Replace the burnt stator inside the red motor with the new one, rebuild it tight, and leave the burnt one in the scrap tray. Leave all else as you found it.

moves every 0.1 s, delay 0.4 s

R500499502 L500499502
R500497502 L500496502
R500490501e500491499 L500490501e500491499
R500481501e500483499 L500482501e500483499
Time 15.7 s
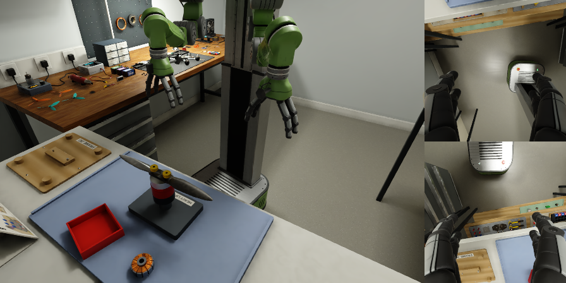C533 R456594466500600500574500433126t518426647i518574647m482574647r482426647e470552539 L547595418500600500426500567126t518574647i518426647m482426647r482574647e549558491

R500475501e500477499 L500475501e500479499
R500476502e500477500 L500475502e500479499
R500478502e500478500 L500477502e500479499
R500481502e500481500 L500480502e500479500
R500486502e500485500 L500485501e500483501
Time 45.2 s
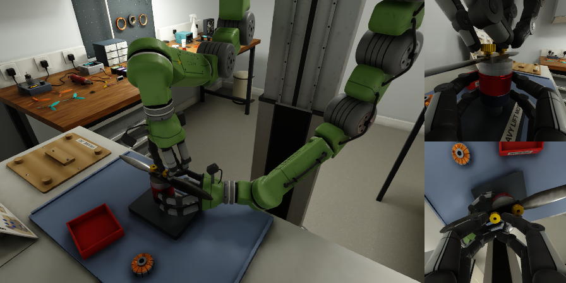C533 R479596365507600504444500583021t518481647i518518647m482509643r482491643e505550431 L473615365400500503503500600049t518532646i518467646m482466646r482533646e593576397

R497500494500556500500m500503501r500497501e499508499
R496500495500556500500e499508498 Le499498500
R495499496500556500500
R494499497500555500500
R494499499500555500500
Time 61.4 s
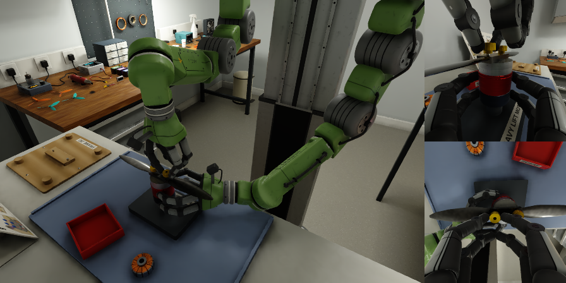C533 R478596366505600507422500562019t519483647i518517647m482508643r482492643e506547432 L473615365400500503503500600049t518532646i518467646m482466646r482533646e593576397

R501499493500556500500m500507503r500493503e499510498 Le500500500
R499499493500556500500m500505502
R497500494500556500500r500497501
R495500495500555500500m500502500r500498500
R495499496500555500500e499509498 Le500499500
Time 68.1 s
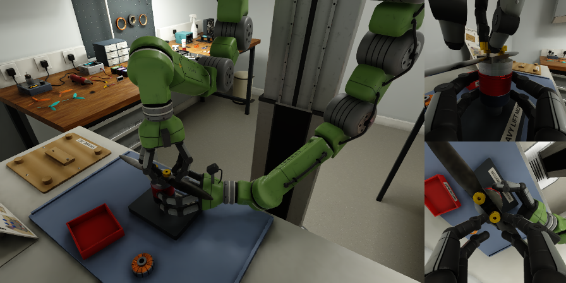C533 R477595359503600493596499529022t519481646i518520647m482519646r482481646e504560429 L473615365400500503503500600049t518532646i518467646m482466646r482533646e593576397

R498501503500531500500e500497501
R499501503500517500500e500498500 Le503507502
hold
hold
hold
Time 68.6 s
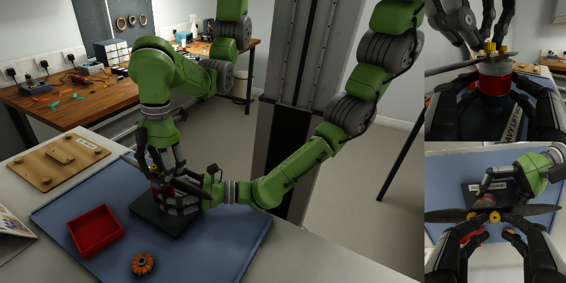C533 R473595359495600494578500438022t519481646i518520647m482519646r482481646e505561429 L473615365400500503503500600049t518532646i518467646m482466646r482533646e593575397

R501500500500499500500t500502500i500496499m500498500r500502500
R502500500500498500500t500504500i500494499m500496500r500504500
R502500500500497500500i500495500
R501499500500497500500t500499500i500496500m500496500r500504500
R501499500500495500500i500501500m500496500r500504500
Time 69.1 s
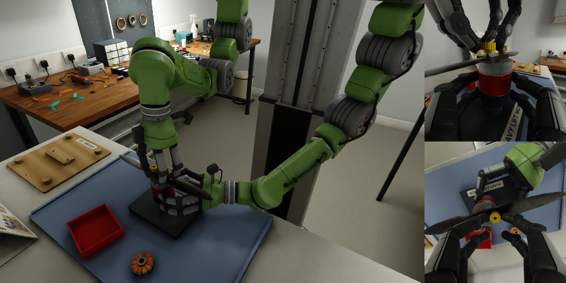C533 R472596360494600495568500426022t519481646i518520647m482519646r482481646e505561429 L473615365400500503503500600049t519532646i518467646m482466646r482533646e594577397

R502500500500490500500t500506498i500492497m500494498r500506498
R503500499500478500500t500513496i500483493m500486494r500514494
R505499498500465500500t500517493i500476489m500481490r500519490
R507499499500453500500m500485492r500515492
R508499499499445500500t499516493i500476489m500487494r500513494
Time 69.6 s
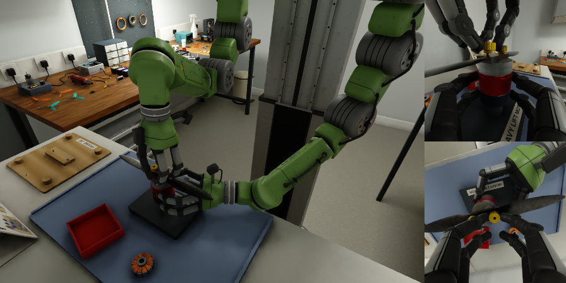C533 R473596359495600495572500431018t519482646i518516647m482514646r482486646e505560429 L473615365400500503503500600049t519532646i518467646m482466646r482533646e594577397

R509499501499441500500
R509499503500440500500
R508499504500440500500
R507499505500440500500
R506499507500440500500
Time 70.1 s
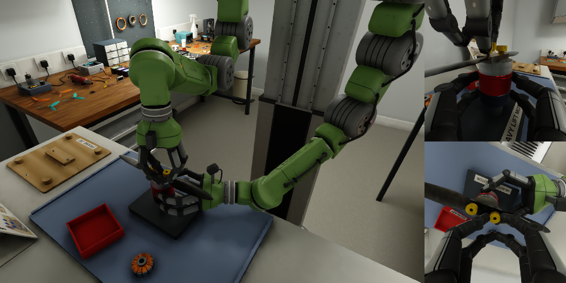C533 R476596358500600492600500493013t519485646i518515646m482505642r482494642e505558430 L473615365400500503503500600049t519532646i518467646m482466646r482533646e594577397

R505499508499440500500
R503499508499440500500
R501499509500439500500
R499499509500440500500e500491499 Le500499500
R498499508500440500500e500498499
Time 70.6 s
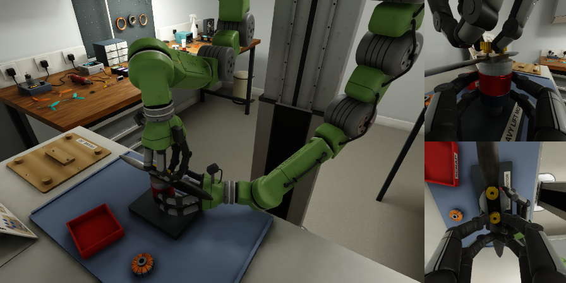C533 R480596361507600497550499587013t518485646i518515646m482505643r482494643e505551431 L473615365400500503503500600049t519532646i518467646m482466646r482533646e594577397

R496499507500443500500e500498499
R496500506500450500500e500498500
R498499503500470500500e500500500
R500498501500489500500
R501496501
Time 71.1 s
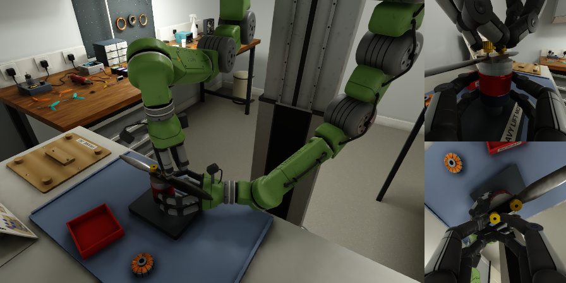C533 R479596365507600504454500589013t518485646i518515646m482505643r482494643e506546432 L473615365400500503503500600049t519532646i518467646m482466646r482533646e594576397

R501495501
R501495501
R501495500t501515494i499476489
Ri499476489
Ri498476489
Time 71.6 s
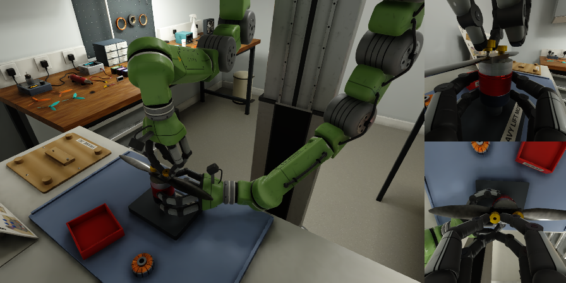C533 R478595367504600507412500547013t518485646i518515646m482505643r482494643e506545432 L473615365400500503503500600049t519532646i518467646m482466646r482533646e593576397

Rt500516493i498477489
Ri498477490
R500498501i498477490
R499493501500501500500i498477490e499500499
R495489502500503500500i498477489e497501498 Le500500500
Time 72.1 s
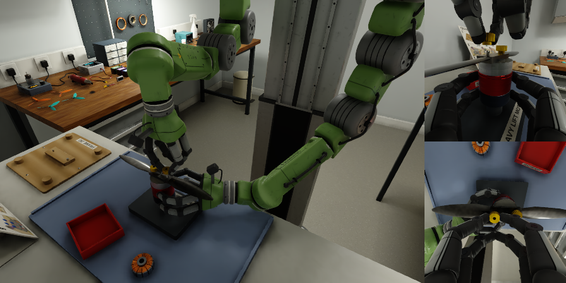C533 R478593366504600507412500548013t519484646i518514646m482505643r482494643e506544432 L473615365400500503503500600049t519532646i518467646m482466646r482533646e593576397

R483488504500511500500i498477489
R469491506500521500500i498477489
R458495508500528501500i498477489
R451499510500532501500i498477489
R449502510500533500500i498477489e476499493
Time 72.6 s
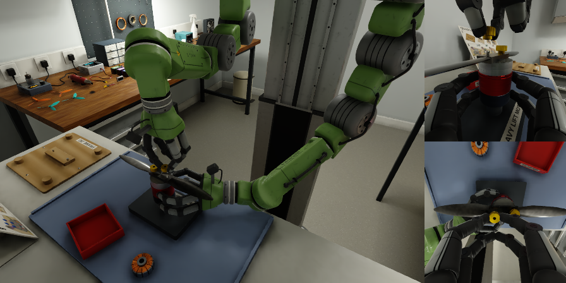C533 R477591367504600507413500549013t519485646i518514646m482505643r482494643e505544431 L473615365400500503503500600049t519532646i518467646m482466646r482533646e594576397

R449505510500533500500i498477489
R449508510500533501500i498477489
R451512510500533502500i498477489
R452515510500532502500i498477489
R453518509500531501500i498477489
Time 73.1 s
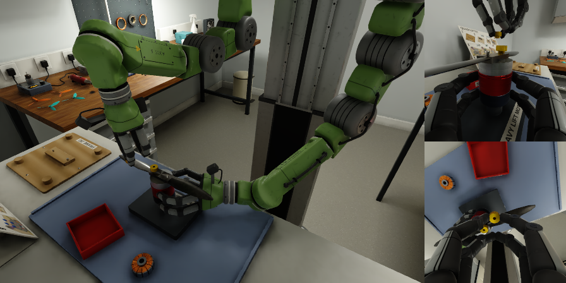C533 R457589370507600505443500582013t519485646i518514646m482505643r482494643e495544427 L473615365400500503503500600049t519532646i518467646m482466646r482533646e593576397

R454523508500530501500i498477489
R457527508500528502500i498477489
R463533507499525502500i498477490
R469538506499522501500i498477490
R476542505499517501500i498477489
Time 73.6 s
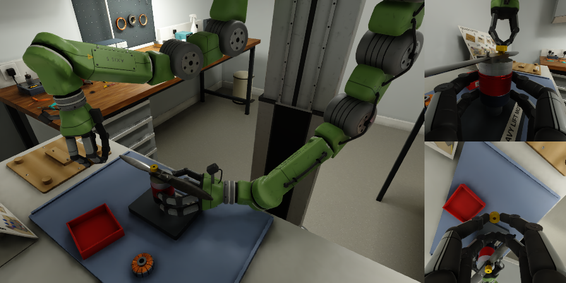C533 R427597374509600500506499600013t519485646i518514646m482505643r482494643e480548423 L473615365400500503503500600049t519532646i518467646m482466646r482533646e594576397

R484543503500512502500i498477489
R492536501500506502500i498477489
R498527500499502502500i498477489
R501517500i498477489
R502511500i498477489
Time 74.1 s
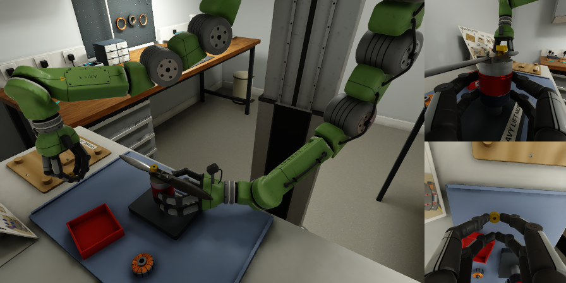C533 R407615378509600497548499588013t519485646i518514646m482505643r482494643e467551422 L473615365400500503503500600049t519532646i518467646m482466646r482533646e594576397

Ri498477489
R502501500i498477489
Ri498477489
Ri498477489
Ri498477489
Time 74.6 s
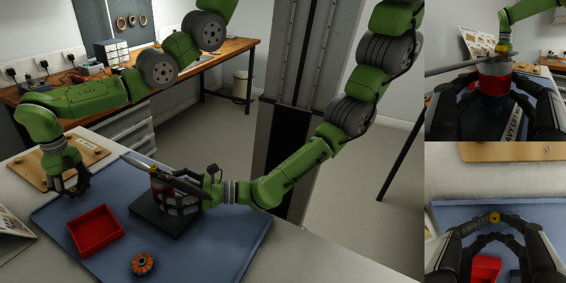C533 R404629378507600496553500585013t519485646i518514646m482505643r482494643e465553421 L473615365400500503503500600049t519532646i518467646m482466646r482533646e594576397

Ri498477489
R502499500i498477489
Ri498477490
Ri498477490
Rt500517493i498477489
Ri498477489
Ri498477489
R502499500500501500500t500508497i499488495m500494497r500506497
R502499500500502500500t500499500i500499500m500499500r500501500
R501498500500503500500i500501500m500501500r500499500
R501498500500503500500t500499500i500501500m500501500r500499500
R501495500t500499500i500502500m500502500r500498500
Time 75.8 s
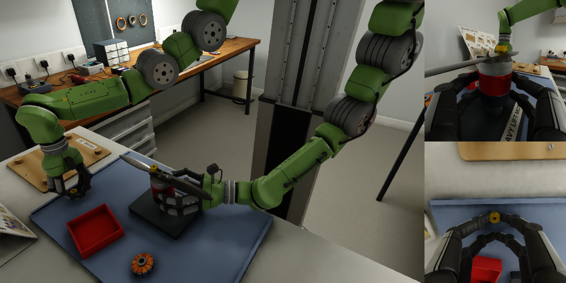C533 R405630378507600496553500585013t519485646i518514647m482505643r482494643e465553421 L473615365400500503503500600049t519532646i518467646m482466646r482533646e594576397

R501490501t500497500i500502500m500503500r500497500
R502481501500502500500t500495499i500506499m500509501r500491501
R504472500500504500500t500496499i500505499m500511502r500490502
R509464499500511500500t500499500i500503500m500510503r500490503
R516457498499523499500
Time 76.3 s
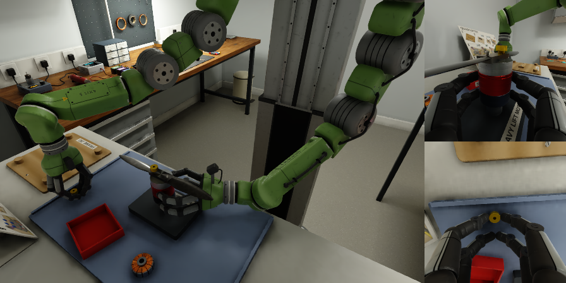C533 R405629377507600496556500583018t519482647i518517647m482508643r482492643e465553421 L473615365400500503503500600049t519532646i518467646m482466646r482533646e594576397

R524456498499534499500m500504501r500496501
R530460497499543498500
R533468496499548498500
R533474496498550499500
R533479496498550499500
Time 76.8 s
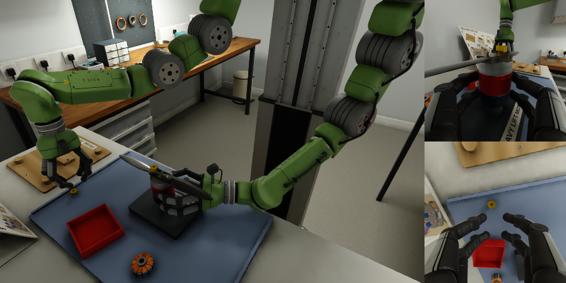C533 R408613377505600494571501571027t519478646i518522647m482519646r482481646e469554424 L473615365400500503503500600049t519532646i518467646m482466646r482533646e594576397

R534483496498550499500
R534486495499551499500
R534488495499551499500
R533490495499550500500e521504502
R533492495499550501500e522495504 Le501503501
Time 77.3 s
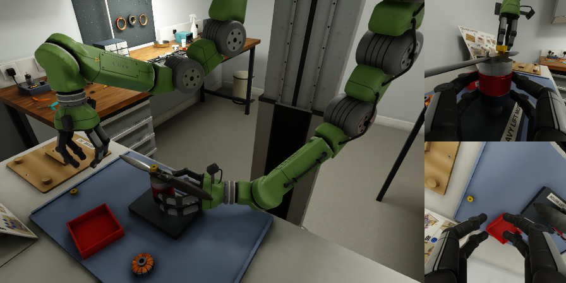C533 R424597375498599488600501492026t519479646i518521647m482521646r482479646e483560428 L473615365400500503503500600049t519532646i518467646m482466646r482533646e593576397

R534494495499550501500e521489504 Le502505501
R534495496499550501500e518486503 Le501504501
R532495495500550502500e515483501 Le500502500
R532497495500550501500e512480498 Le500502500
R531500495500548501500
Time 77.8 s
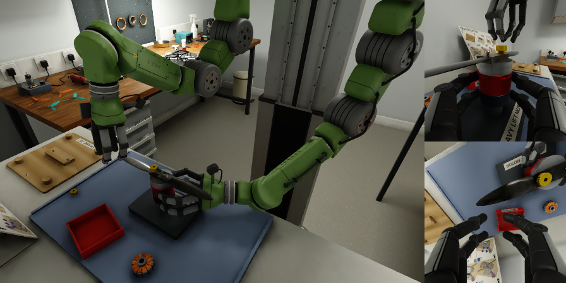C533 R439591374488599491560500420026t519479646i518521647m482521646r482479646e495562431 L473615365400500503503500600049t519532646i518467646m482466646r482533646e594576397

R529502496500544501500
R521507497501533501500
R511513499501518500500
R504515501500506500500
R502512501
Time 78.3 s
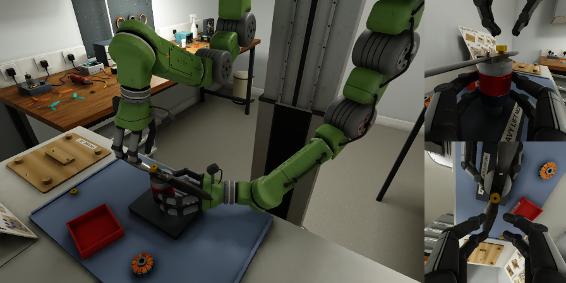C533 R458589371483598507464500407026t519479646i518521647m482521646r482479646e503554431 L473615365400500503503500600049t519532646i518467646m482466646r482533646e594578397

R501507501
R501503500
hold
hold
hold
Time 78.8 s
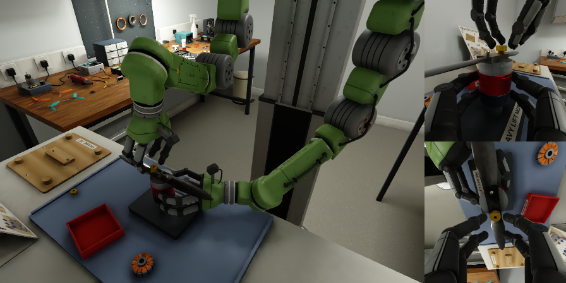C533 R464595371485598513436500423026t519479646i518521647m482521646r482479646e504557430 L473615365400500503503500600049t519532646i518467646m482466646r482533646e594578397

R500499502
R499499502
hold
hold
R501500501
hold
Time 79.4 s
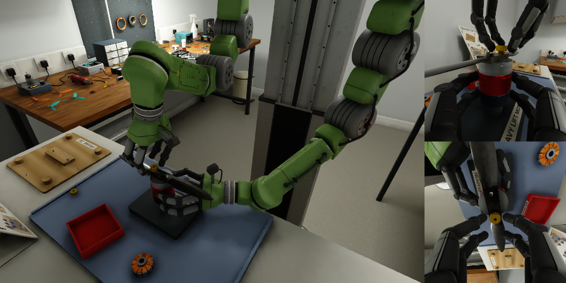C533 R464596371485598513437500422026t519479646i518521647m482521646r482479646e504558430 L473615365400500503503500600049t519532646i518467646m482466646r482533646e594578397

Rt500502500i500497500m500498500r500502500
Rt500505500i500495500m500496500r500504500
Ri500495500m500496500
Rt500505500i500494500m500496500r500504500
Rt500505500i500494500m500496500r500504500 Li501547480m501548478r501454481
Rt499500500i500499499m500496500r500504500 Li501547480m501548478r501454481
Ri500500499m500496500r500504500 Li501547479m501548477r501454480
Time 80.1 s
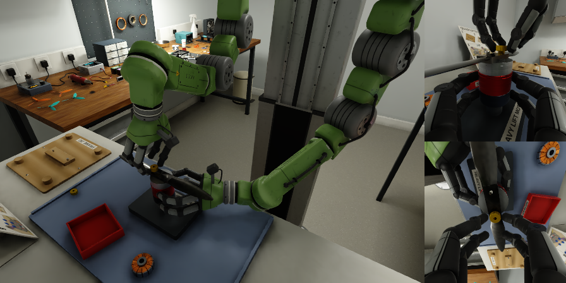C533 R464596371485598513437500422020t519482646i518518647m482519646r482481646e504558430 L473615365400500503503500600049t519532646i518467646m482466646r482533646e594578397

Rt500499499m500496500r500504500
Rm500496500r500504500
Rm500496500r500504500
Rm500496500r500504500
Rm500495500r500504500 Li501547480m501548478r501454481
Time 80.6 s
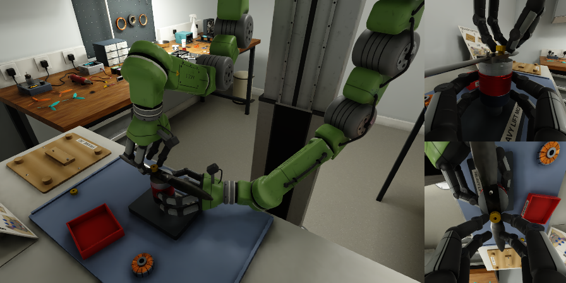C533 R464596371485598513437500422018t518483647i518517647m482514646r482487646e504558430 L473615365400500503503500600049t519532646i518467646m482466646r482533646e594578397

Rm500495500r500505500 Li501547480m501548478r501454481
Rm500498500r500502500 Li501547479m501548477r501454480
Rt500516493i500475489m500478487r500522487
Rt500532482i500456470m500460467r500540467
Rt500540471i500447452m500451449r500549449
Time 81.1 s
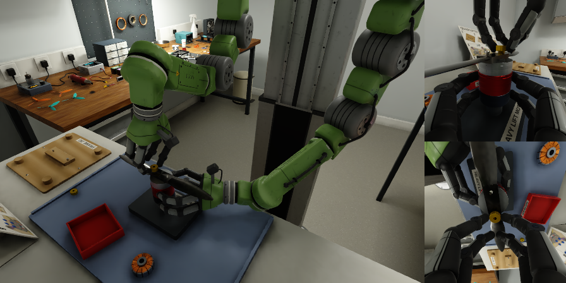C533 R464596371485598513437500422019t519483646i518517647m482508647r482492646e504558430 L473615365400500503503500600049t519532646i518467646m482466646r482533646e594578397

Rt500539472i500448454m500452452r500548452
hold
Ri500448455
hold
hold
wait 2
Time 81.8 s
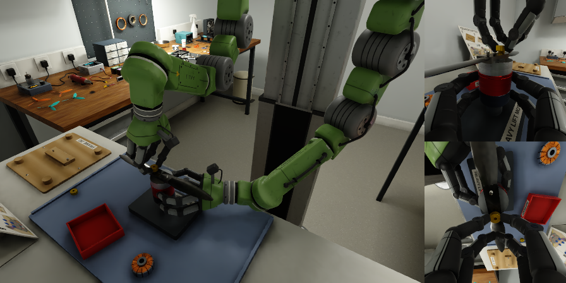C533 R464596371485598513437500422012t518486645i518514645m482504644r482496644e504559430 L473615365400500504504500600049t519532646i518467646m482466646r482533646e594578397

R500497501
Li501547479m501548477r501454480
Li501547479m501548477r501454480
Li501547479m501548477r501454480
Li501547479m501548477r501454480
R500498500500496500500e500497500 Li501547479m501548477r501454480
R500498499500488500500e502494504 Li501547479m501548477r501454480e499499499
R500498499499481500500 Li501547479m501548477r501454480
R500498498499479500500e503496506 Li501547480m501548478r501454481e500501500
R500498499500484500500 Li501547480m501548478r501454481
R501498500500492500500 Lt500466485i501547479m501548477r501454480
R501498500 Li501547479m501548477r501454480
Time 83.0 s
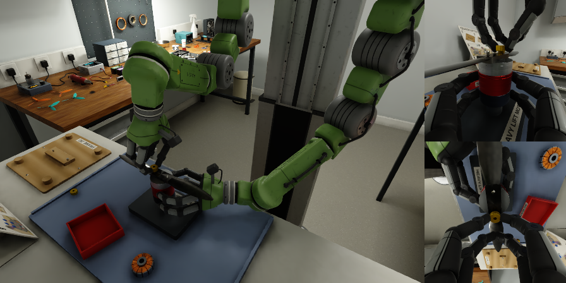C533 R463596371483598511447500415012t519486645i518514645m482504644r482496644e505557431 L473615365400500504504500600049t519532646i518467646m482466646r482533646e594577397

Li501547479m501548478r501454480
hold
R501498500500495499500
R501498499500487499500
R501498498500481500500
R501498498500479500500
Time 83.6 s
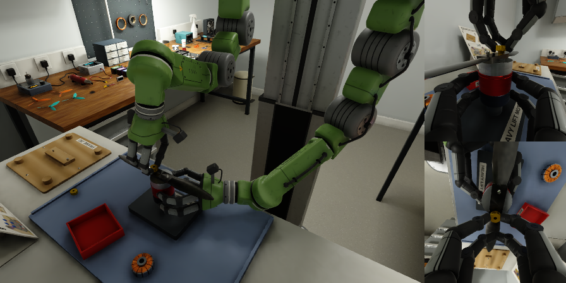C533 R463596370481598507463500407012t520487644i518515645m482504644r482496644e506557433 L473615365400500503503500600049t519532646i518467646m482466646r482533646e594578398

R501498499500483500500
Rt498537474i500447454
Li501547479m501548478r501454480
Li501547479m501548478r501454480
Li501547479m501548478r501454480
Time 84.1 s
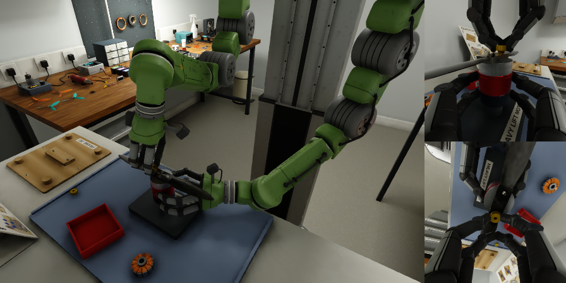C533 R463596369480598503486500401012t520487644i518515645m482504644r482496644e506557434 L473615365400500503503500600049t519532646i518467646m482466646r482533646e594578398

R500498500500494500500 Li501547479m501548478r501454480
R500498499500482500500 Li501547479m501548478r501454480
R501498497500468500500 Li501547479m501548478r501454480
R502498496500455500500 Li501547479m501548478r501454480
R503498496500447500500 Li501547479m501548478r501454480
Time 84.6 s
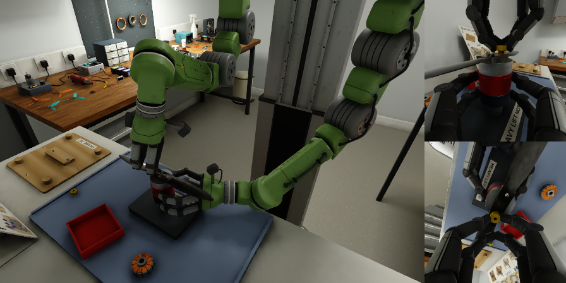C533 R463596369480598501493500400012t518487644i518515645m482504644r482496644e506557435 L473615365400500503503500600049t519532646i518467646m482466646r482533646e594578397

R505498496500445500500 Li501547479m501548478r501454480
R506498497500444500500e500492506 Li501547479m501548478r501454480e500501500
R506498498500444500500 Li501547479m501548478r501454480
R507498499500444500500 Li501547479m501548478r501454480
R507498500500443500500 Li501547479m501548478r501454480
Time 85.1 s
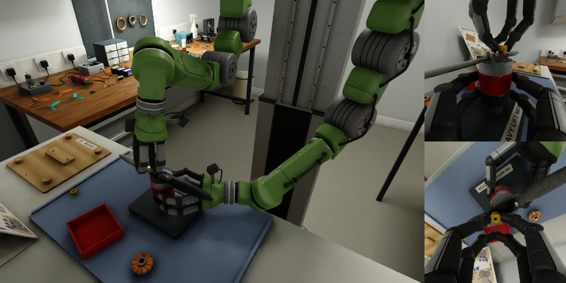C533 R463596366483598489554500416012t517487644i518515645m482504644r482496644e507558439 L473615365400500503503500600049t519532646i518467646m482466646r482533646e594577397

R507498502500443500500 Li501547479m501548478r501454480
R507497503500444500500 Li501547479m501548478r501454480
R507498505500444500500 Li501547479m501548478r501454480
R506498506500444501500 Lt500466486i501547479m501548478r501454480
R504497507501444501500e491489488 Li501547479m501548478r501454480
